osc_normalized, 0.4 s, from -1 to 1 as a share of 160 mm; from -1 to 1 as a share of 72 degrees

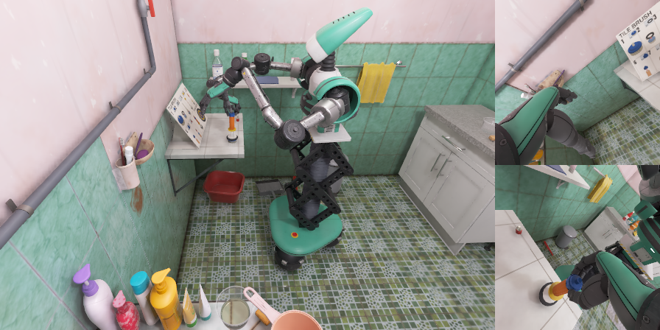R 490 -164 1012, -1 -2 -100, -91 -42 1, 28, tips 15 25 124, 24 69 125, 6 69 125, -10 40 59, -21 41 54. L 538 203 1195, 0 0 -100, -100 0 0, 96, tips 15 12 123, 21 -106 124, 4 -106 125, -13 -107 122, -28 -104 102. Base. Camera 435 1240 1660, -2 -81 -59, -100 2 1

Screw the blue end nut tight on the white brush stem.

[-0.003, -0.005, -0.028, 0.000, -0.002, -0.411, 0.71, 0.008, 0.016, -0.006, -0.001, -0.003, 0.000, 0.000, -0.006, -0.006, 0.001, 0.011, -0.002, -0.003, 0.008, -0.008, 0.000, 0.000, 0.000, 0.000, 0.000, 0.000, -1.00, 0.000, 0.000, 0.000, 0.000, 0.000, 0.000, 0.000, 0.000, 0.000, 0.000, 0.000, 0.000, 0.000, 0.000, 0.000, 0.000, 0.000, 0.000]
